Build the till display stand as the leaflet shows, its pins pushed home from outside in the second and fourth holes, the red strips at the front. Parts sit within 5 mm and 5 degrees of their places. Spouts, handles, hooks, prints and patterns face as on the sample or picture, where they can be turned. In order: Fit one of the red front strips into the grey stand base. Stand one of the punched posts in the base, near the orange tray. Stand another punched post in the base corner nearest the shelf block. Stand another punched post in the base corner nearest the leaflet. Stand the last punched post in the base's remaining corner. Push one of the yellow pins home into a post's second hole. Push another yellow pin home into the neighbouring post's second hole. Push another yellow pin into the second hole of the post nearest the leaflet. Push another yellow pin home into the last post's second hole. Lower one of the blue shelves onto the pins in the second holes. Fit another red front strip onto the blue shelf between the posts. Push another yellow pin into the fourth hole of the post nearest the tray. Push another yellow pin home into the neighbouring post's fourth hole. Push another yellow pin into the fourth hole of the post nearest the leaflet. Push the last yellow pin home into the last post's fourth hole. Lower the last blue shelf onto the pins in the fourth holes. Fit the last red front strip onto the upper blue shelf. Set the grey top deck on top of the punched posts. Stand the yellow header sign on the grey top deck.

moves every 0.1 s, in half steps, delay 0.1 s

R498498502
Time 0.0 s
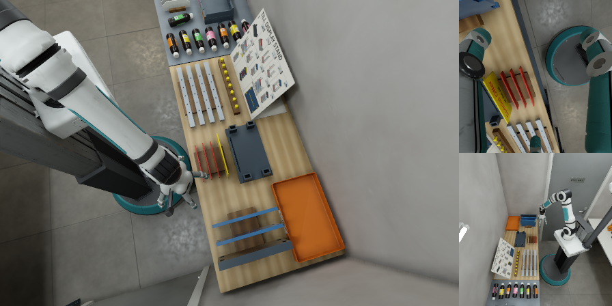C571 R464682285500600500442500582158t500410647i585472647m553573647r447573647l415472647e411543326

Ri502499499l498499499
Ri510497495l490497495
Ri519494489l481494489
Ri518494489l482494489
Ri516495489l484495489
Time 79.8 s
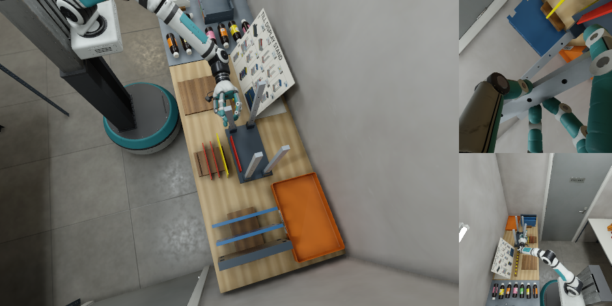C571 R508696356522518404597490520020t500481646i589471645m510514645r489514645l410471645e415625445

R508498545470496507500
R507500535478498505500
R506504524486500503500
R503504514
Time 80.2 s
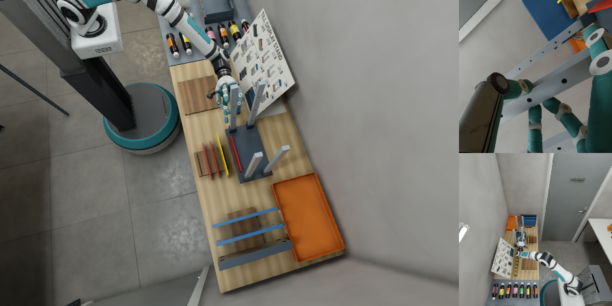C571 R511696364524501403597499524020t500481646i589471645m510514645r489514645l410471645e420630448

R501502506
hold
R498498501
hold
Rr493479491
hold
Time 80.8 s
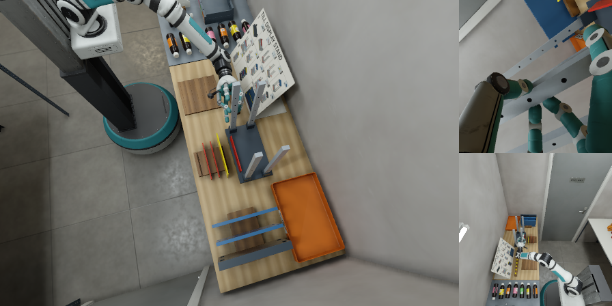C571 R511697365523500403597500523020t500480646i589471645m511514645r489514645l410471645e421632449

R498500501
R498506501
R499516503
R499522503498498501500t500529479m507479491
R499524503
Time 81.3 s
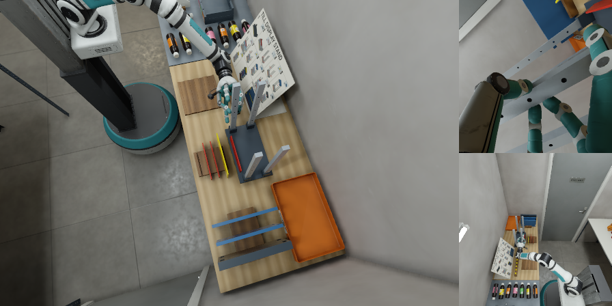C571 R512699365523500403597500523021t500480646i589471645m511514645r489514645l410471645e422634449

R496524502t500523486m502485494r498485494
R498516501t500508496m501495499r499495499
R498506501t500499500m501500500r499500500
Rm501500500r499500500
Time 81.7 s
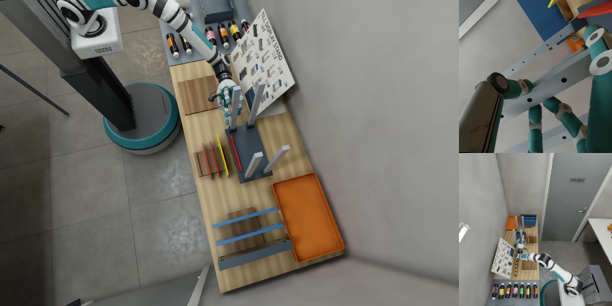C571 R512704365524499403597500524022t500480646i589471645m511515646r489515646l410471645e423637448

Rt500500499r499500499
Rt500500499m501500499r499500499
Rt500498499m503502499r498502499
Rt500495500i508497496m505506500r495506500l492498496
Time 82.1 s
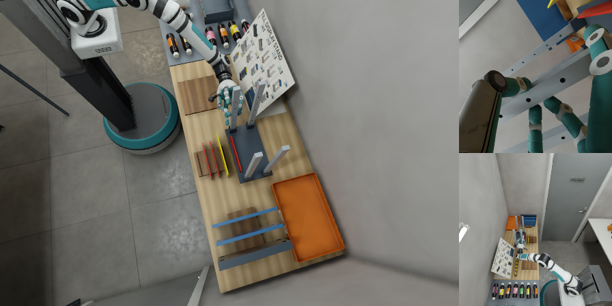C571 R512704366524499403597500524025t500477646i589471645m511516645r488516645l410471645e423637448

Rt500494500i515495491m505507501r495506501l485495491
Rt500497501i516495490r497505502l484495490
R497498504i514495490l486496490
R496498509i510497492m500501501l490497492
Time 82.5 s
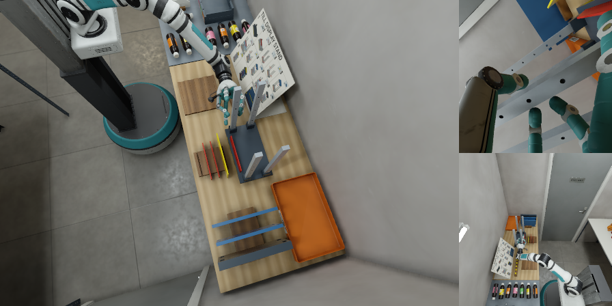C571 R512704366524499403597500524040t500472647i606466635m517522646r484522646l394466635e423637448

R493496517
R489496531i504499497
R485496544499498503500t500502500m499499500r501499500l498499498
R479492559501494506500t500505500m497496500r503496500
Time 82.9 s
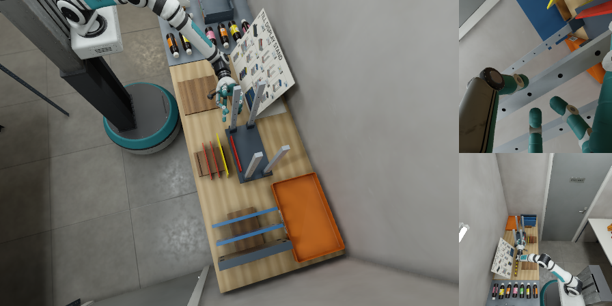C571 R510704371524499403597501524040t500472647i613463629m516523647r484522647l388464630e423636450

R473486569506488511500t500505500
R466482581508484516500t500504500m497496500r503496500
R460480591509482518500t500505498m497496498r503496498l501500501
R458480597509482518500t500501500m499499500r501499500l499500500
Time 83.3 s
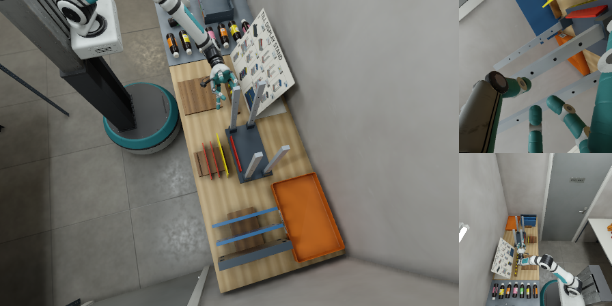C571 R505702387534506406594509534029t500478647i613463629m513519647r487518647l388463629e418624457

R458480597509480518500m500499500
R458482597509480518500
R456482596509480518500
R456480596509480518500
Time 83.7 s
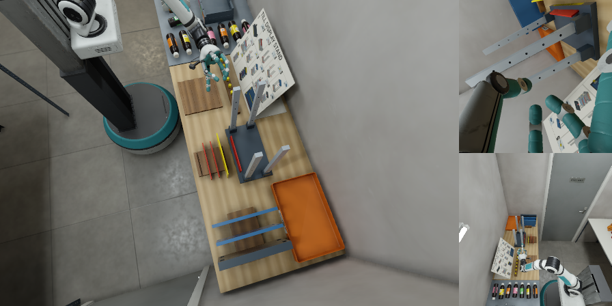C571 R496699408546517413586518549027t500479647i613463629m513517646r487518647l388464630e407609466

R457480593509478518500
R457482593509478518500
R457482593508478516500
R457482595508478516500
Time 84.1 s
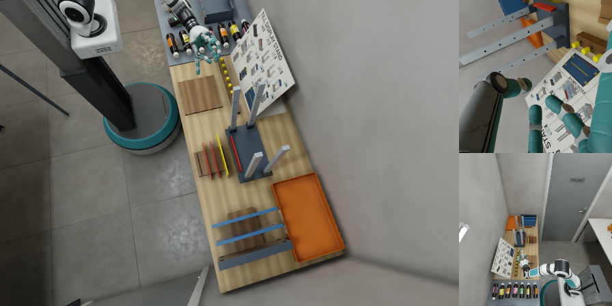C571 R486695432558530424572525565027t500479647i613463629m513517646r487518647l388464630e388594475

R457482593509478518500
R457482593508476516500
R457482593510476515500
R456484591510476515500
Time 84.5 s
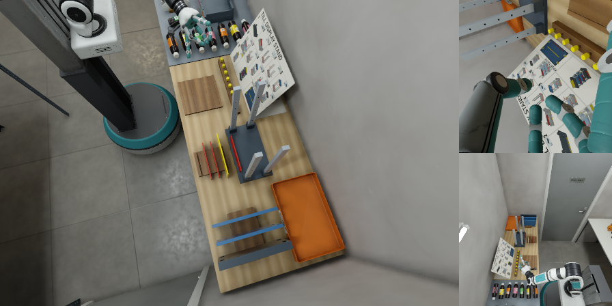C571 R478692450565540435558528576027t500479647i613463629m513517646r487518647l388464630e375589477

R458484588509476513500
R465486571508480511500
R475490552505484509500
R489494526503492505500
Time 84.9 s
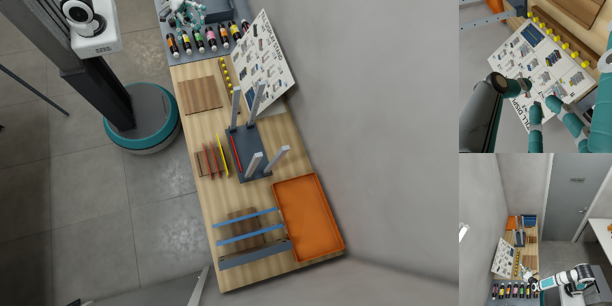C571 R469689467570550448543528586027t500479647i613463629m513517646r487518647l388464630e360585477

R498498508
hold
hold
hold
hold
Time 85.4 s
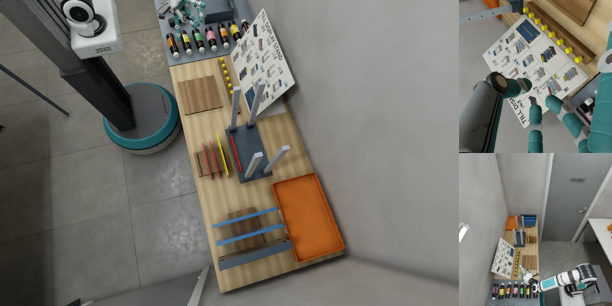C571 R468689470570551450541528587027t500479647i613463629m513517646r487518647l388464630e357584476

R500500496
R502500495
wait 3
R499496498
R499488498e500490500
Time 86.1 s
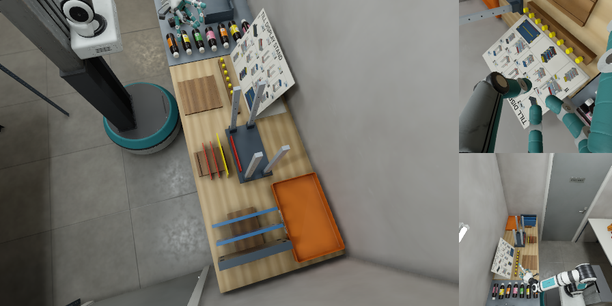C571 R469689470570551450541528587027t500479647i613463629m513517646r487518647l388464630e358584476

R499476498e500476500
R499466498e502464499
R499456498e497460499
R499446498e489458497
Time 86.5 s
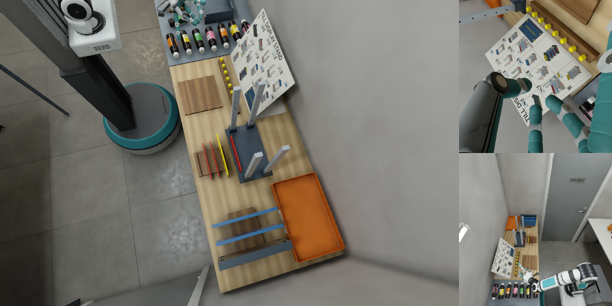C571 R469683470570551450541528587027t500479647i613463629m513517646r487518647l388464630e357578476

R498450496e492458498
R498458496e499458498
R499460498e503458501
R499458498e500458500
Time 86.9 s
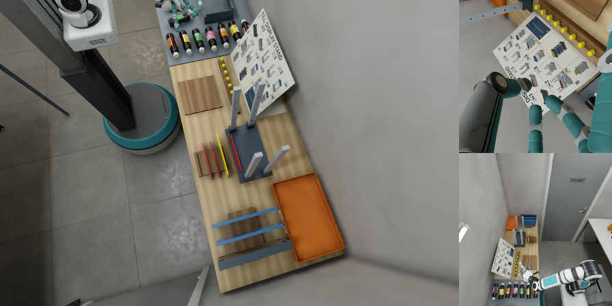C571 R469674470570551451541528587027t500479647i613463629m513517646r487518647l388464630e356571476

R499458498e500458500
R499458498e500458500
R501458497e500458500
R501458497e500460500
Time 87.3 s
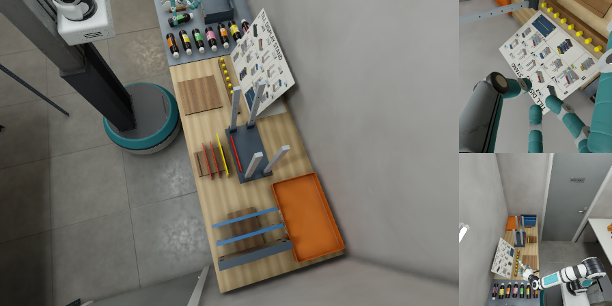C571 R469665470570552450541528587027t500479647i613463629m513517646r487518647l388464630e356562476

R498460496e500460500
R498460496e500460500
R499460498e500460500
R499460498e500460500
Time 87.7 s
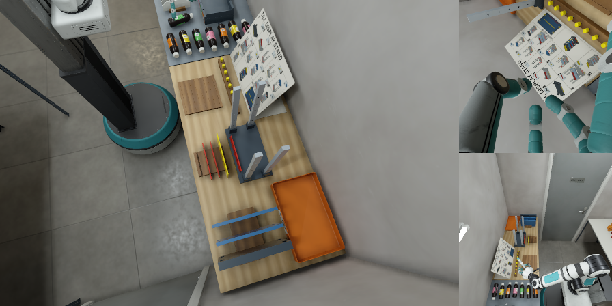C571 R469656469570551450541528587027t500479647i613463629m513517646r487518647l388464630e356553476

R499460498e500460500
R499464498e503460501
R499474498e511462503
Re508478502
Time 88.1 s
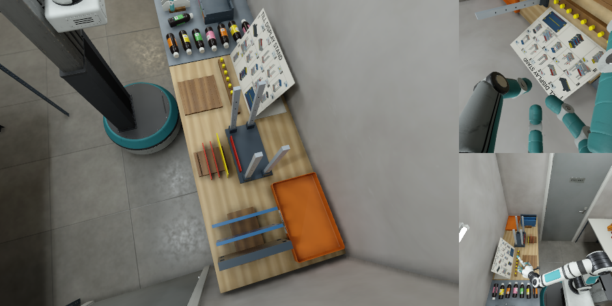C571 R469647470570551450541528587027t500479647i613463629m513517646r487518647l388464630e357543476

hold
R498498496
hold
hold
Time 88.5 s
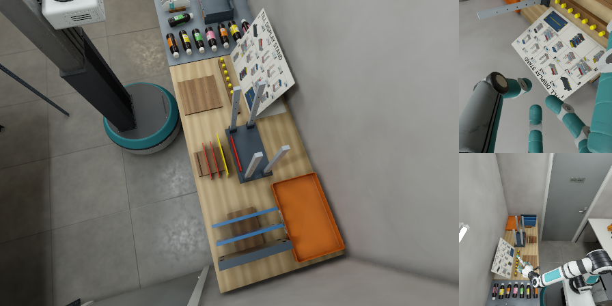C571 R469647470570552450541528587027t500479647i613463629m513517646r487518647l388464630e358542476

hold
B500498500
B500493500
B500487500
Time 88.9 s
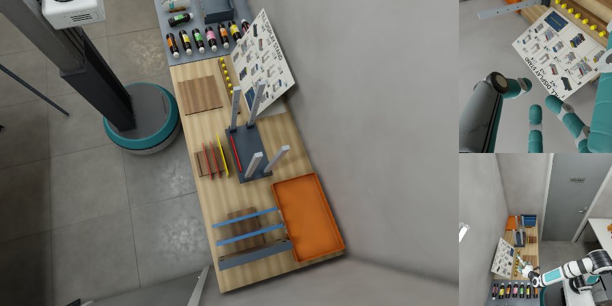C571 R469647469570551450541528587027t500479647i613463629m513517646r487518647l388464630e358542476

B500481500
B500475500
B500469500
B500463500
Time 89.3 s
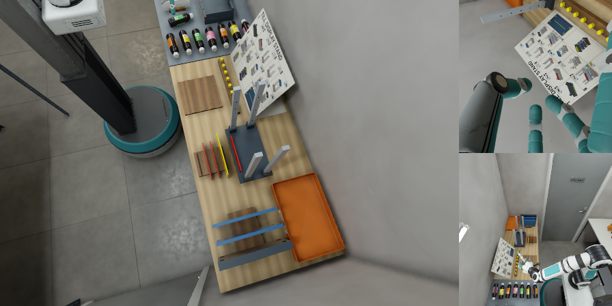C571 R471647460570551450541528587027t500479647i613463629m513517646r487518647l388464630e360542469

B499458500
B499454501
B500449501
B500445500
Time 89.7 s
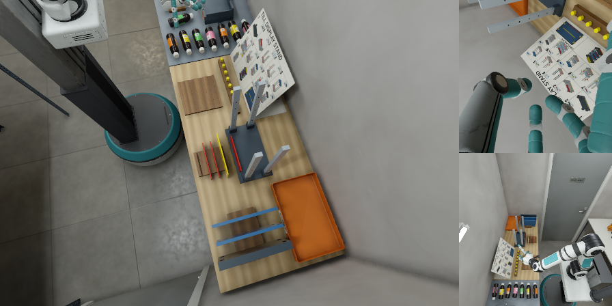C571 R476647442570551451541528587027t500479647i613463629m513517646r487518647l388464630e364542451

R501500497 B500441500
B500437500
B500434500
B499432500
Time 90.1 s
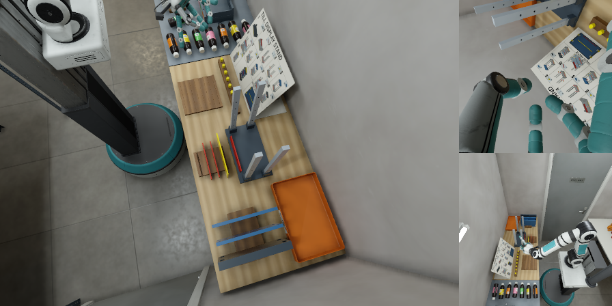C571 R484647413570551450541528587027t500479647i613463629m513517646r487518647l388464630e373542420

B499430501
B500428501
B500427500
B499427500
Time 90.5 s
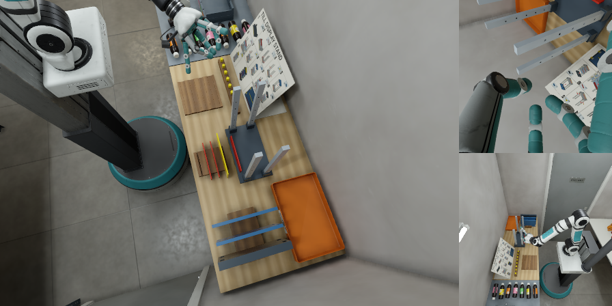C571 R491647388570551451541528587027t500479647i613463629m513517646r487518647l388464630e379542398

B499427500
B500427501
B500428501
B500429500
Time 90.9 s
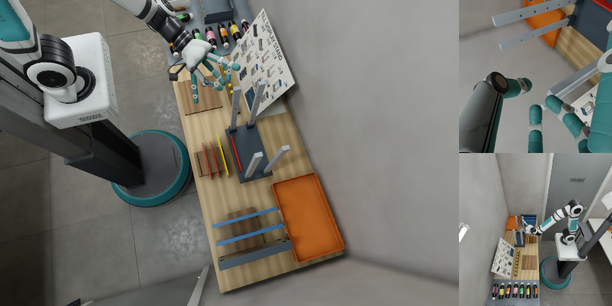C571 R500647357570551451540528587027t500479647i613463629m513517646r487518647l388464630e388542367

B499431500
B499434500
B500438500
B500441500
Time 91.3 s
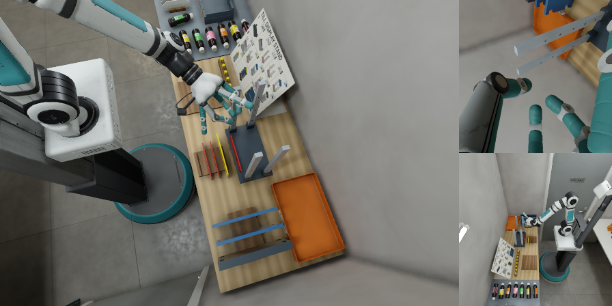C571 R508647328570552451540528587027t500479647i613463629m513517646r487518647l388464630e396542338

B500444501
B499448501
B500453500
B500458500
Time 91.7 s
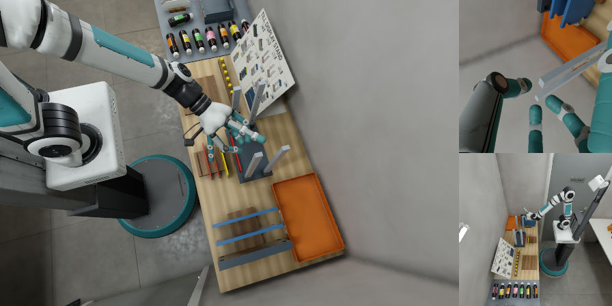C571 R514647305570552451540528587027t500479647i613463629m513517646r487518647l388464630e402542314

B500464500
B499469500
B500475500
B500480500
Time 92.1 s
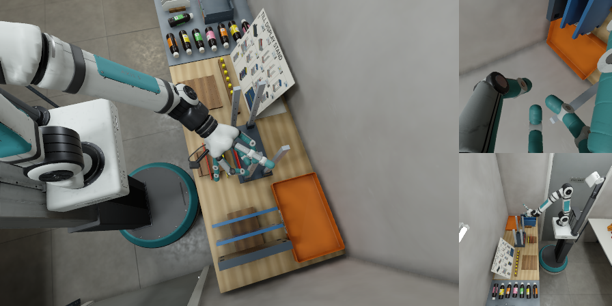C571 R518647291570552451540528587027t500479647i613463629m513517646r487518647l388464630e407542299

B500486500
B500493500
hold
hold
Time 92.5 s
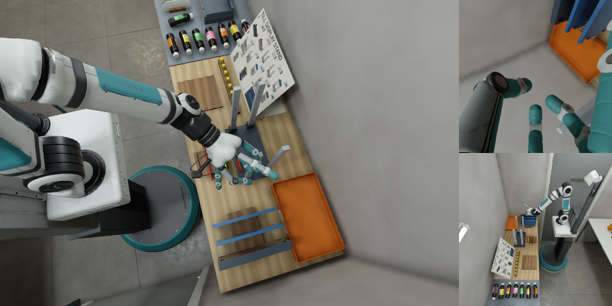C571 R520647286570552451540528587027t500479647i613463629m513517646r487518647l388464630e408542292

hold
hold
hold
R491484514499496503500
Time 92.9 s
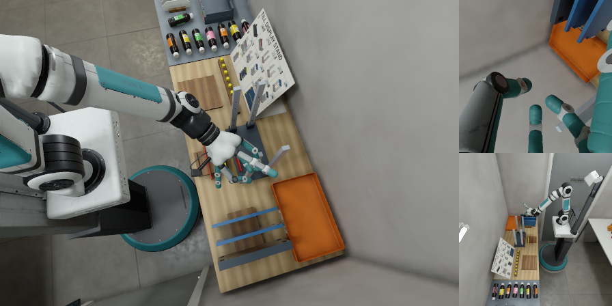C571 R520647287570551451540528587027t500479647i613463629m513517646r487518647l388464630e408542293

R485468537497494508500
R481452559498490513500
R482446577497488515500
R485446589496486518500
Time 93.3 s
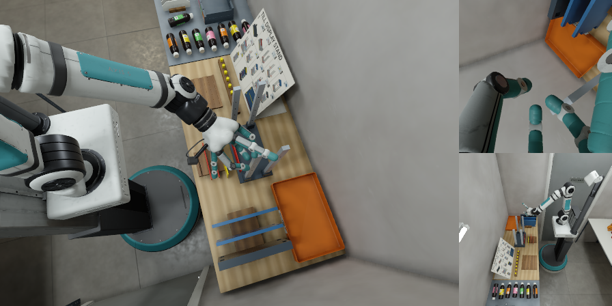C571 R516638299569556454532533589027t500479647i613463629m513517646r487518647l388464630e401541290

R488452594497486520500
R488462599499486519500
R487474601498488517500
R488486603499488516500
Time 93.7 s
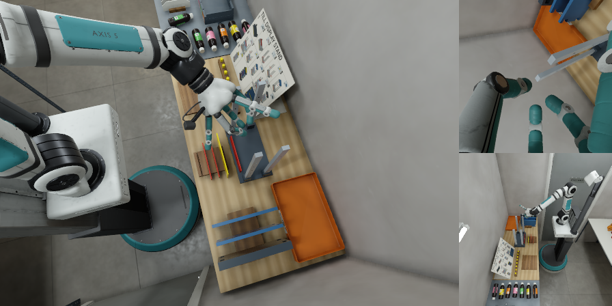C571 R514630318566563459519538590027t500479647i613463629m513517646r487518647l388464630e400541291

R488496603503490514500
R487504601505490513500
R487512601504490512500
R486520600504490512500
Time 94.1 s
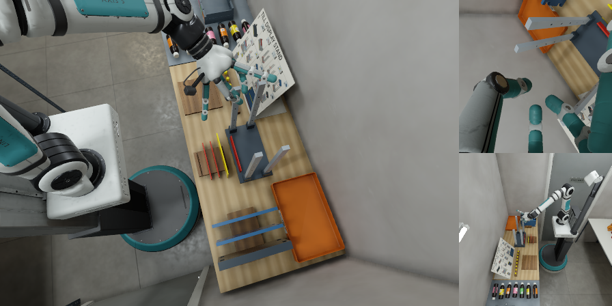C571 R511630341561571465508539592027t500479647i613463629m513517646r487518647l388464630e406542297

R488530599506488511500
R488540594506488508500
R488548590506488508500
R490558584508488507500
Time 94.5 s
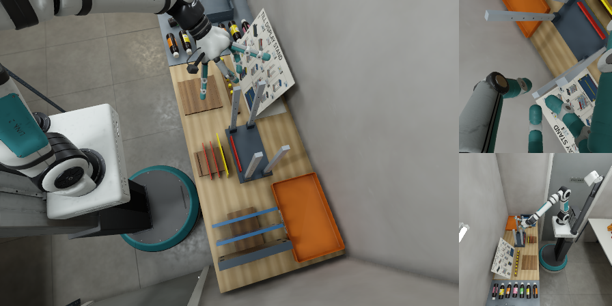C571 R508638363559576472498536593027t500479647i613463629m513517646r487518647l388464630e413545308

R492564581507488505500
R495572573507488505500
R497580563510488506500
R502588546510488506500
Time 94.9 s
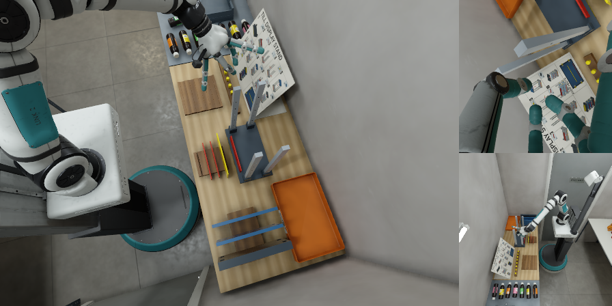C571 R507653381557580480489532594027t500479647i613463629m513517646r487518647l388464630e419551321

R505596531510488506500
R508602520511488508500
R511604512513488507500
R512602510513488507500
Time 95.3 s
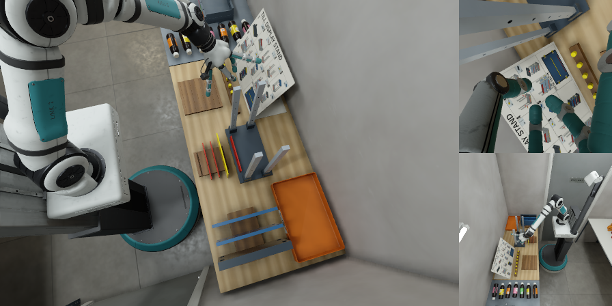C571 R509678389553584492478523595027t500479647i613463629m513517646r487518647l388464630e429560331

R512602505511488508500
R513604502511488508500
R513604502511488508500
R513604502512488510500
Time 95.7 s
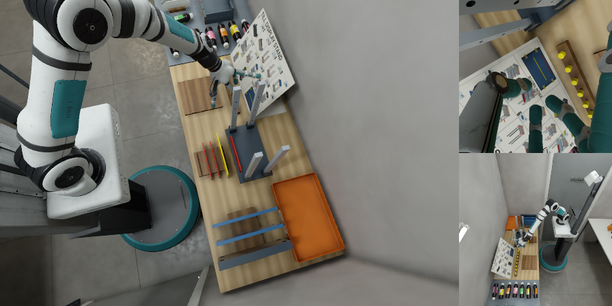C571 R511699391549587502470515594027t500479647i613463629m513517646r487518647l388464630e436567336

R513604502512488510500
R513602500512488510500
R512594498512488510500
R512574496510490506500
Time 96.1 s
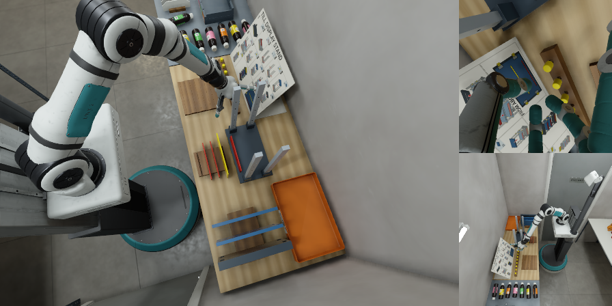C571 R514722393542590513461505592027t500479647i613463629m513517646r487518647l388464630e446580342

R509552495507494505500
R504526495
hold
hold
